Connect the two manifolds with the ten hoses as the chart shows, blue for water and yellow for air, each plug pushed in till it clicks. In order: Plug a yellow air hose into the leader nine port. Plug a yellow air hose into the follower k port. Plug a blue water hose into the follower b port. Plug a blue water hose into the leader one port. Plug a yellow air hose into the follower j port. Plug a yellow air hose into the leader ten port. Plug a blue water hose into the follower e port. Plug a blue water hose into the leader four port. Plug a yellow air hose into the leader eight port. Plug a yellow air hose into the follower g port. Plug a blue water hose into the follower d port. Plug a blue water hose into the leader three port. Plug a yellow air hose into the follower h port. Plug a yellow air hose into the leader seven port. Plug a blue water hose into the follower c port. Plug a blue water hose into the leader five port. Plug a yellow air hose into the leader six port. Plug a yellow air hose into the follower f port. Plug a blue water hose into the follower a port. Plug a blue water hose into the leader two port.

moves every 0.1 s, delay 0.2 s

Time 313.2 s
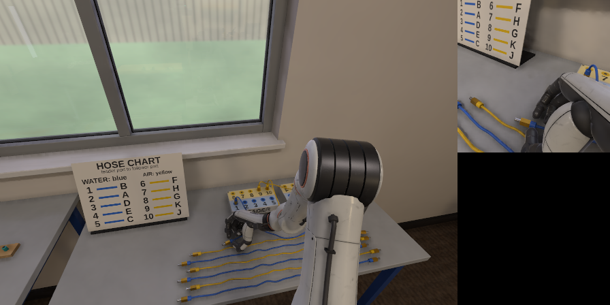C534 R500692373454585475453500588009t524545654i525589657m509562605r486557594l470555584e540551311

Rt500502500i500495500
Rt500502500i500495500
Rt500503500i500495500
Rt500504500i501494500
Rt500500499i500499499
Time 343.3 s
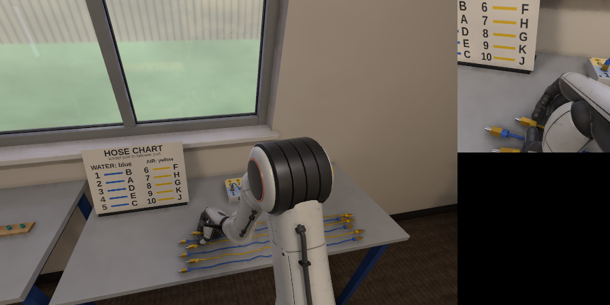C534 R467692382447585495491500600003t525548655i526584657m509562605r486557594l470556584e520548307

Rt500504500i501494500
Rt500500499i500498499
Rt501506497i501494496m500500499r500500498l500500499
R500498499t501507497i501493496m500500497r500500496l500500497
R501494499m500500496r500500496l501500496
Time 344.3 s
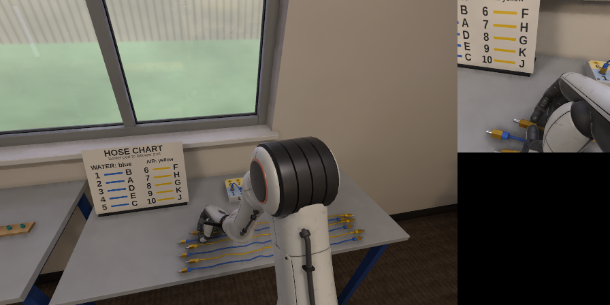C534 R467689382447585495491500600000t524551655i526578658m509562600r486558589l470557580e521547304

R501480499
R500485499t502512495i502489494m500500499r500501498l500500499
R500493500
Rt502513494i503488493m500500498l501500499
hold
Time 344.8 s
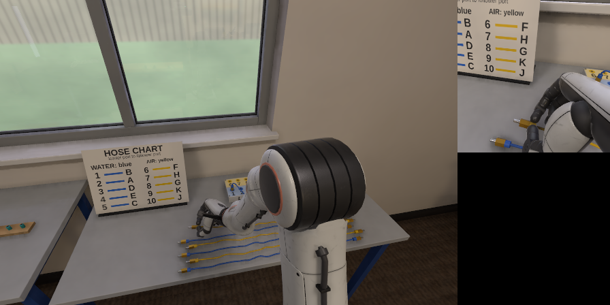C534 R467679382447585495491500600000t524551655i526578658m509562597r486558586l469557578e523542296

Rt502514493i502486492r499500499l501500499
hold
hold
Rt503515493i503485491m500501499r500501498l500501499
R499499499
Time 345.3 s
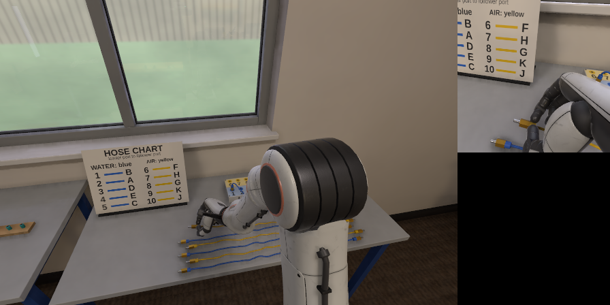C534 R467679382447585495491500600000t524551655i526578658m509562595r486559585l470557577e523542296

R488499497t503516492i503484490m500500498l500501499
R473499495
R463499494t503518491i504483489m500500498r500501499l501500499
R462499493
R464499493t503519490i504482488r500500498l501500499
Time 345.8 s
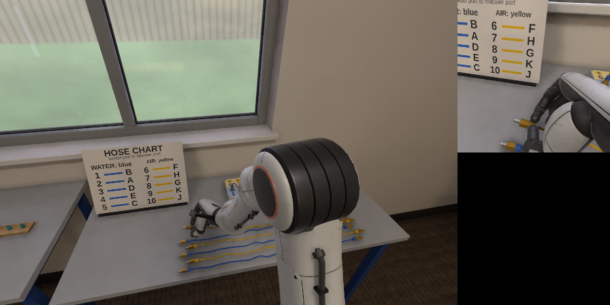C534 R459679381447585495491500600000t524551655i526578658m510563593r486560583l469558576e521543295

R465498494
R477499496i504481488m500500499r500500499l500500499
R492499498t504520489i505480487r500501499
hold
Rt504521488i505479486m500501499r499501499l500501499
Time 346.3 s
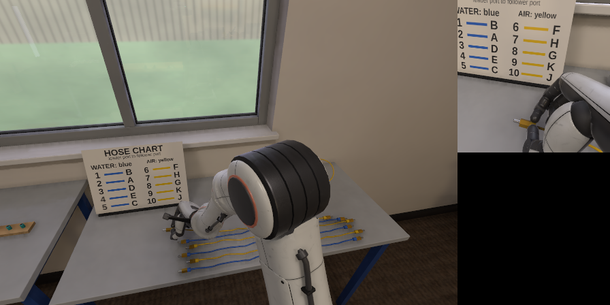C534 R442679378448585495491500600000t524551655i526578658m510563592r486560582l469558574e513544295

hold
Rt504522488i505478486m500501498r500501499
hold
R502499500
hold
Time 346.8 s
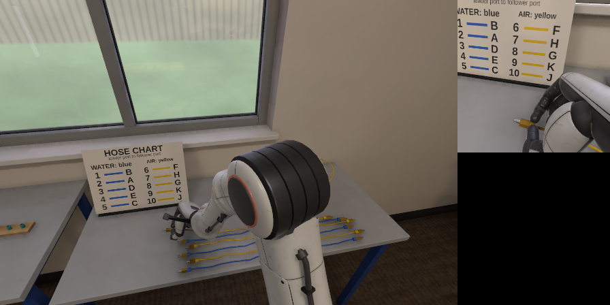C534 R442679378447585495491500600000t524551655i526578658m510564590r486561580l469559573e513544295

hold
hold
R503486502501500501500
R506471505502499501500
R511460510505496500500
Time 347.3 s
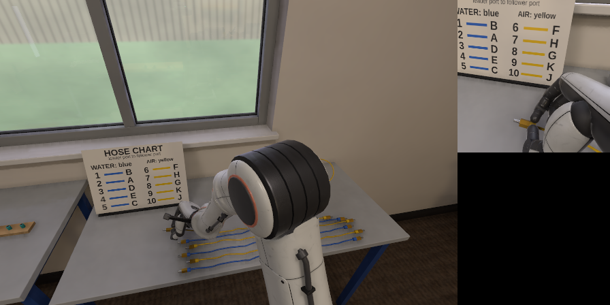C534 R443679378447585495491500600000t524551655i526578658m510564589r486561580l469559573e513544295

R514456514507493500500
R517458517507492499500
R518463519506492497500
R519469520505492496500
R520474521504492494500
